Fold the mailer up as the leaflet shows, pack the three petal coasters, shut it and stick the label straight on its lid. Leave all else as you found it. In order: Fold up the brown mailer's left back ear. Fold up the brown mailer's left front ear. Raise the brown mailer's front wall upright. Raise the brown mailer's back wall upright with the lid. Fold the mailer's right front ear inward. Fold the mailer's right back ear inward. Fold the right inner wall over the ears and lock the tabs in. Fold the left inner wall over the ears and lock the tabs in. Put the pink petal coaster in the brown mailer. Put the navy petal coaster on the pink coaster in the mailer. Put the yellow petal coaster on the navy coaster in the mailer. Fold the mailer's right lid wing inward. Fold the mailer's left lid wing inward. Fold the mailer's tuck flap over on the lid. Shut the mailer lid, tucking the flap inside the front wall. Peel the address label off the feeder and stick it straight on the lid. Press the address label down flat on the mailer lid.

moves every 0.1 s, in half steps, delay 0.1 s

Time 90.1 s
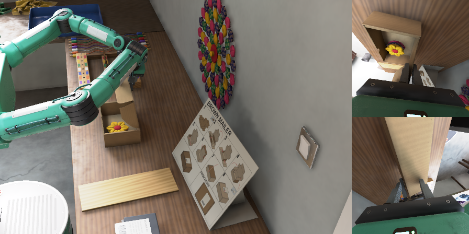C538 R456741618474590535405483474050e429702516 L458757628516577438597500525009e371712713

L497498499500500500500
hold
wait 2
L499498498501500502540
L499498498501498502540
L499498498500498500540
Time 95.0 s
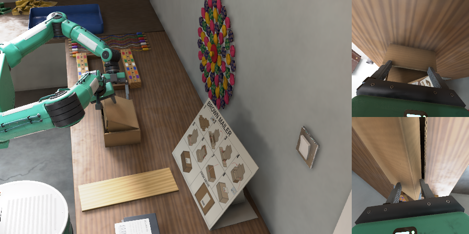C538 R433768614518586548408532477050e418682505 L440777635514576436598500522100e359722725

R511508488501504489500e383344620
R516502484502506489500e406402597 L499520498504500501500
R511506488502504489500e435444581
R506508494e463474553
Re488492521
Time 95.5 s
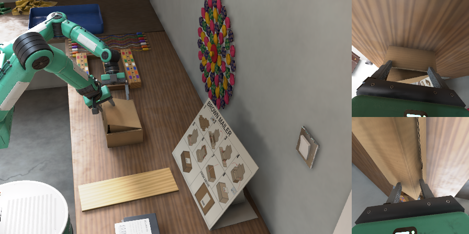C538 R435770612527583548411541479050e394656529 L440778635516576437598498522100e359722725

hold
L497514497
R499500498500500500506
R495502498498496507500
R490504497496492518500
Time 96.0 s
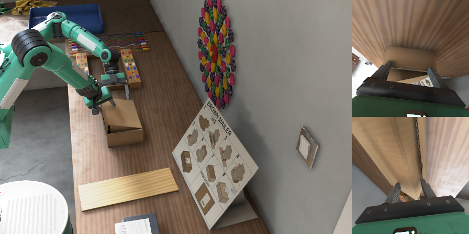C538 R434770613525584548410539478056e398658525 L440778636517576437598497522100e359722725

R493504492495494527500
R491506492493498530500
R489510498491500530500
R487512498491500530500
R487512498493498530500
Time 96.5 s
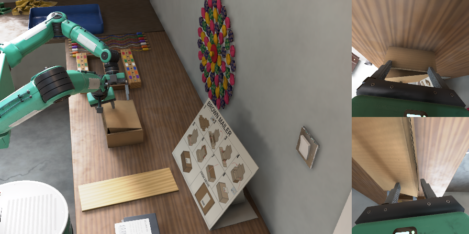C538 R432772611500591542404512474057e416678508 L440778635517576437598497522100e358722725

R489512498493498530500
R490514497495500527500
R493520498495500523500
R497516499496500514500
R497506499
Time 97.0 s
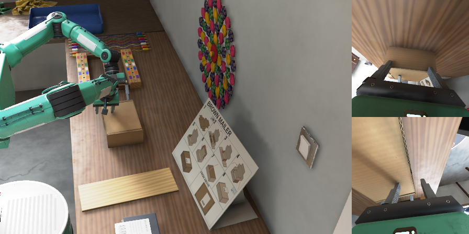C538 R431775611480591537404490474056e422689507 L440778635516576437598497522100e358722725

hold
hold
R503474484498500501489e492488488 L495500504503502508460
R507444464e481478464 L493486511503502508460
R514430436e475480433 L494474513500500506460
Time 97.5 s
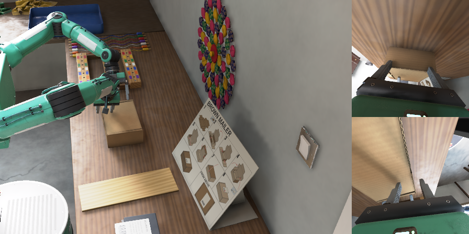C538 R432770607480591536404490474046e420687503 L440777637514577437598499521077e358721726

R518430409e468488414 L494464508501498504460
R517440395499500498500e466500402 L502466495510498503470
R512454388498502494500e466518395 L510468480516498503500
R506470382496502489500 L517470469521498506500
R498484376493502486500 L518470466523498507500
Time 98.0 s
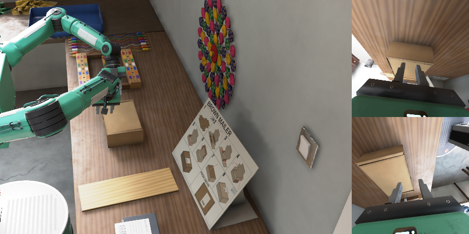C538 R436756579485592536403494475046e410687475 L442769634512583446597501523029e362713721

R492488376492504484500 L518470466525498504500
R490490377492504484500 L516470467523496505500
R491492374492504484500e432550401 L516470467523496505500
R493492374492504484500e429564404 L517472469520498504500
R492492376492504484500e429580410 L511484482513498502500
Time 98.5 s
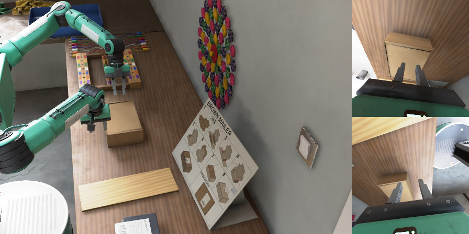C538 R434753541502595530403509479046e390698446 L448760625509594466597500526029e373700706

R490492379492504482500e429588421 L501494496
R492492378492504482500e421586430
R492490376492504484500
R492490376490504484500
R492492376490504482500
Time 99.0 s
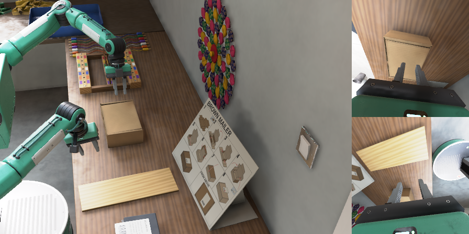C538 R432751506519595524405524481046e368724426 L448760625509594467596500526029e374698705

R492490378492504482500
R494490377492504484500
R493488375490504484500
R492488376490504482500
R493490375492504482500
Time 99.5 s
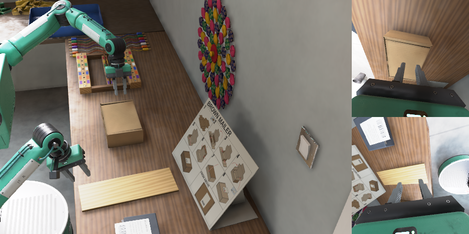C538 R431749476533593518408536483046e349750422 L448760625509594467596500526029e374698705

R493490375492504482500
R497492380492504482500
R504496393494504481500e448524503
R520504417495504479500e456514502
R538512443497504473500
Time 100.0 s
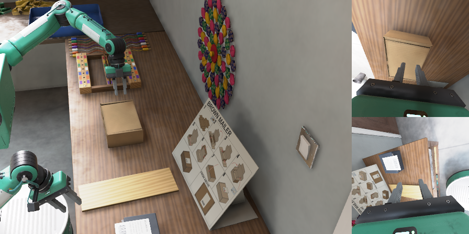C538 R433749444552585512417553484046e336761423 L448760625509594467596500526029e374698705

R558524472500502470500
R573532496504500467500e488526508
R580538513505500465500e492528509
R578536518505500466500e496524508
R546520512503500478500
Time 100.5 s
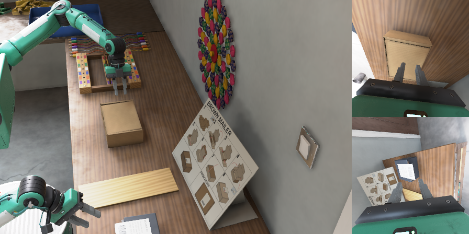C538 R453759444574566515435575487046e332768425 L448760625509594467596500526029e374698705

R515504506
hold
hold
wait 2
R499496503 L497500503
R499494503 L498500505
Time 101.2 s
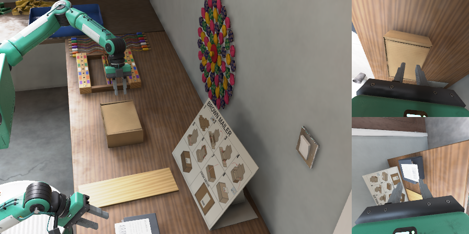C538 R454760444575564515437577487046e332769426 L448760625509594467596500526029e374698705

hold
hold
hold
R499524504503500484500
R501548508505498473500e455564528
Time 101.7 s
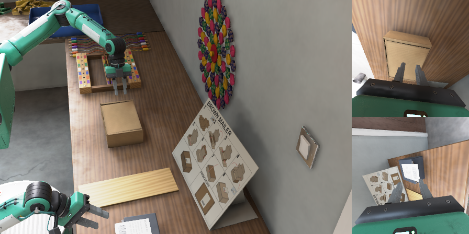C538 R454761445578561516440579488046e330771427 L448760625509594467596500526029e374698705

R509548508506498475500
R520536508503498484500
R529530509
R533524510e521494495
R535518509e530492494
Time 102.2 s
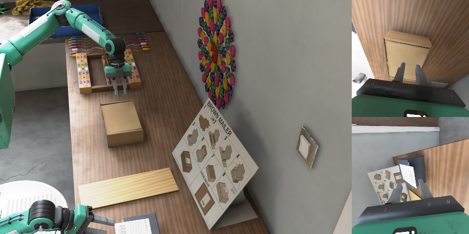C538 R462773447585550518451586489046e328778430 L448760625509594467596500526029e374698705

R534514507
R519506506
R503500503
hold
hold
R498496501500500500460
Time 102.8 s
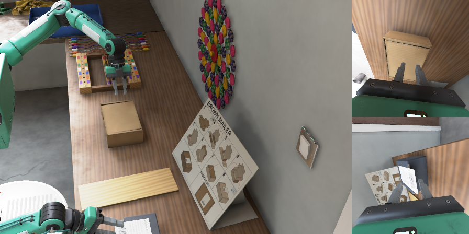C538 R466775448584550518451586489046e331776429 L448760625509594467596500526029e374698705

R498496501500500500460
R498496501500500500464
hold
R496498501500500500500
hold
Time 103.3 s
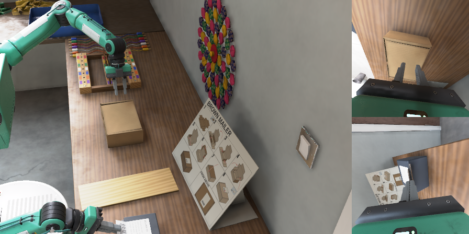C538 R466774448585550518451587490000e332776429 L448760625509594467596500526029e374698705

R496498501
hold
R496496501
hold
R494492502
R489474499499500504500
R485454499499500509500
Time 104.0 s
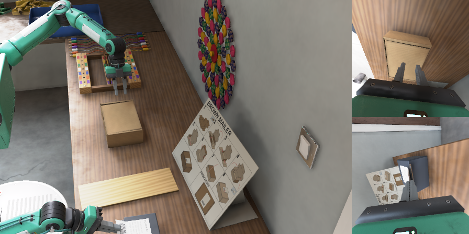C538 R465772448584551518450586489000e332775428 L448760625509594467596500526029e374698705

R485438501498500513500e525466485
R487430500497500516500e535460484
R490424501495500516500e543450483
R490422508495500516500e543444483
R489434531496500514500e538448487
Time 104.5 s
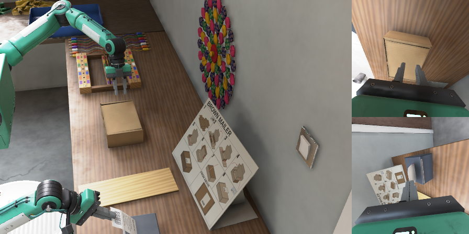C538 R462753448576563517438578487000e341763424 L448760625509594467596500526029e374699705

R490452558497500510500e537452492
R494470587498500507500e533456493
R495486609499498504500e532456493
R496494620e537450496
R496496624500498500500
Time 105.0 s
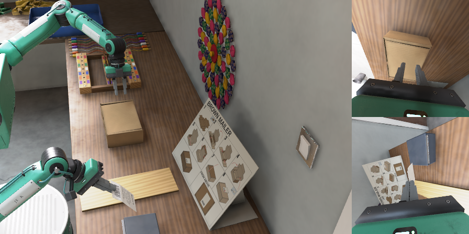C538 R461746472572568516434573485000e350751422 L448760625509594467596500526029e374699705

R496496624500496500500
R496496624501496502500
R496496624
R496496624501498502500
R496496624
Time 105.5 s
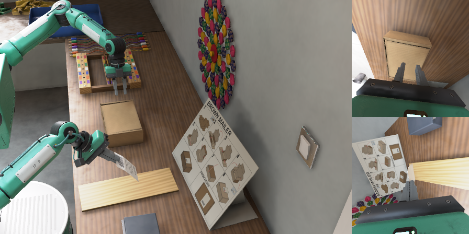C538 R460746506571569517433573484000e367728425 L448760625509594467596500526029e374699705

R495496622501498502500
R495494622501496502500e585406558
R496496624e588408571
R496496624500498500500e588416584
R495496622501498502500e585426594
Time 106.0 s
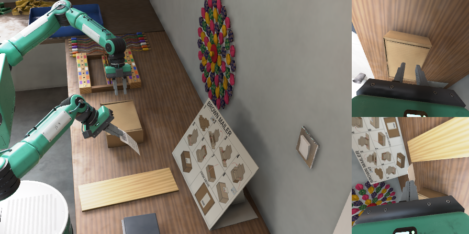C538 R460745541569570518433572483000e391703444 L448760625509594467596500526029e374698705

R495494622e579432602
R496496620500498500500e574444606
R491498604e569482591
R488500589e578546568
R487504579501498497500e586594559
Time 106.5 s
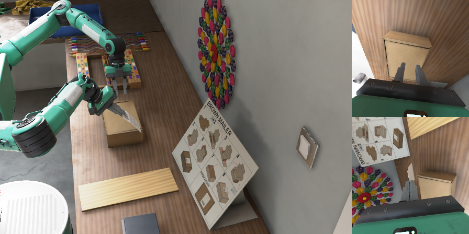C538 R458745571569570518432571482000e411696469 L448760626509594467596500526029e374698705

R481508568502498495500e581620559
R474510560502498493500e569624559
R473512556502498493500e555614568
R463516565502500489500e551622588
R448524583504500486500e546636617 Le502502499
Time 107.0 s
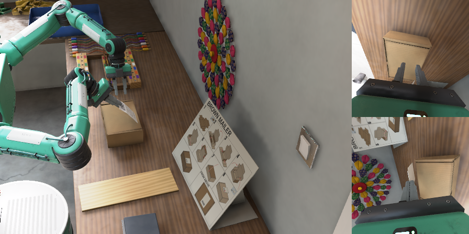C538 R451748589572566520437575482000e429728489 L448760625509594467596500526029e374698705

R453522573504500488500e528608607
R476510536e509552552
hold
hold
hold
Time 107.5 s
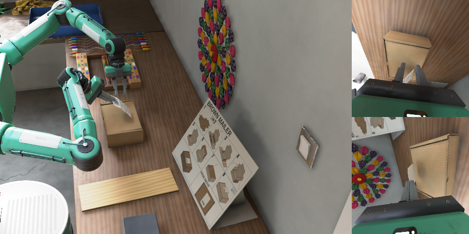C538 R445752599576562521440579484000e433742503 L448760625509594467596500526029e374698705

hold
hold
hold
R499500496
hold
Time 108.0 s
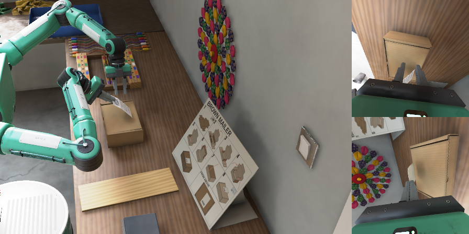C538 R445752599576562521440579484000e433742503 L448760625509594467596500526029e374698705

hold
hold
R499520498502502493500e497532499
R499540498504502486500e494560496
R495548498504502482500e490570497
R492546496504502482500e488566496
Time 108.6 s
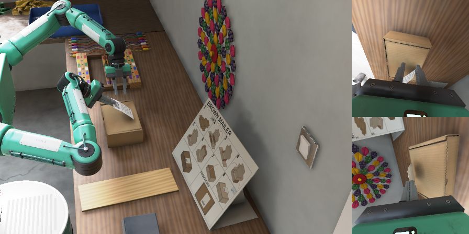C538 R445758598580556522446583486000e432752502 L448760625509594467596500526029e374698705

R486542496502500489500e487556494
R484538497e488548496 L498500494503500501500
R484532497e487550498 L505510471511500502500
R484528495502500499500e484556501 L513522445522500503500
R487526494e481558500 L517526431527502504500e557478402
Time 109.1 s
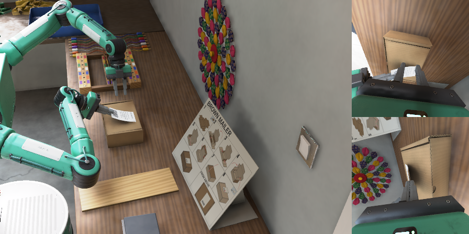C538 R442770597584550522452587487000e428766502 L449763620507597475596500526029e379696697

R490524495e479554501 L517526431527502504500e555482395
R491512499e487532500 L515524433527500504500
R494504500 L515526438527500504500
L511528452520500502500
L505532471511500501500
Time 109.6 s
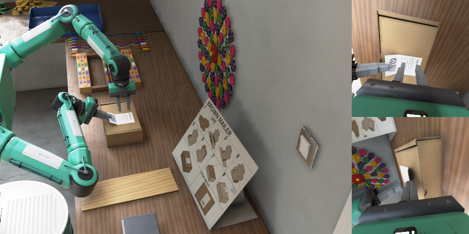C538 R440773597584550523452587487000e425774502 L454770603503600498597498525029e392693670

L501532489504500501500
L497530499
L498518501
hold
hold
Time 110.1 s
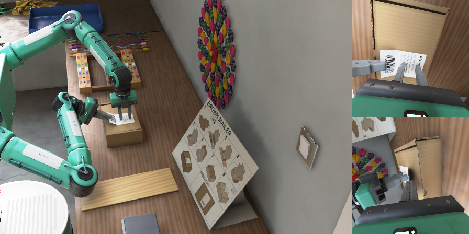C538 R440774597584550522452587487000e425774502 L455776601502600501597498525029e394696667

R499494503500500500524e497508503
R501492502e493516504 L498506501
R501492502e493518504
R498494501e493518504
R498494501e493518504
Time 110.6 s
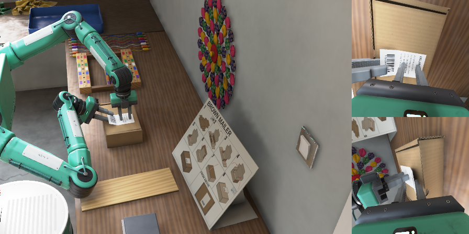C538 R441773597584550522451586487024e424777503 L455777601502600501597498525029e394696667

R498498501e491520505
R502504499e493518504
R506504494501500502500
hold
hold
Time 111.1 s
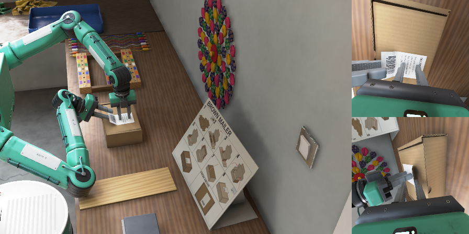C538 R441770598584549522453587487024e423778504 L454777602503600501597497525029e394697667

hold
L504502494
R504502494500500500500e503494501
Re508484497
Re499502504
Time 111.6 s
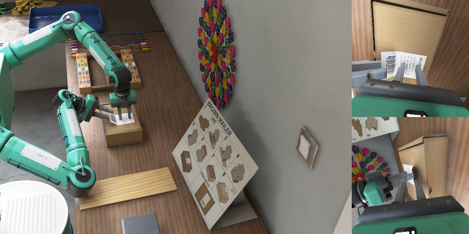C538 R442771597584549522452587487024e424777503 L455777601502600501597497525029e394696667

hold
hold
R499506498501500502500
hold
hold
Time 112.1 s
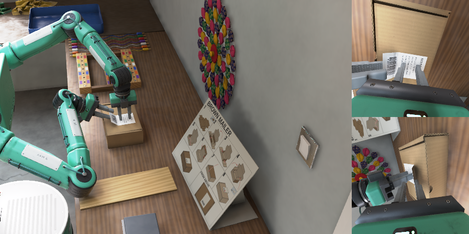C538 R442769597585549522453587487024e424777504 L454777601503600501597497525029e394696667

Re508480493
Re517458488
Re517454488
R496498499
hold
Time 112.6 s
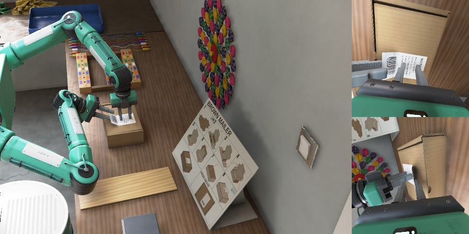C538 R442770597584549522453587488024e427770502 L455777601502600501597497525029e394696667

hold
R489494498488492496500e500500500
R480488496475486494500e502500506
R477482495470484493500e506488506
R478476491471482495500
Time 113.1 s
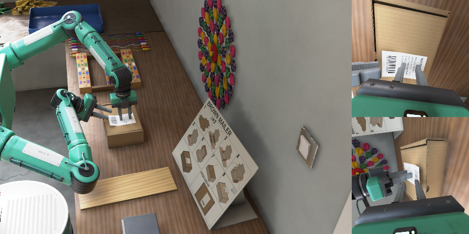C538 R438768596584549522457586471024e427769504 L455777601502600501597497525029e394696667

R484470472473484507500e511452477
R496466451474488524500e508446455
R502462438479488531500e498450444
R505462433481488532500e493442429
R511462427488488534500e482426403
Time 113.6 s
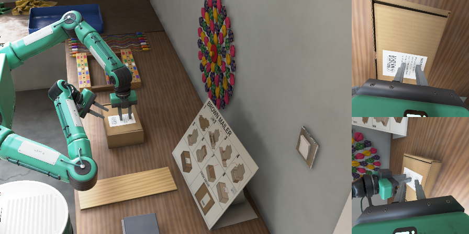C538 R437758583569569520449567447024e428754491 L455777601502600501597497525029e394696667

R518462418494490538500e468440393
R522464410498492539500
R524464409501492540500
R526464409501490540500
R525466418502490537500e459478436
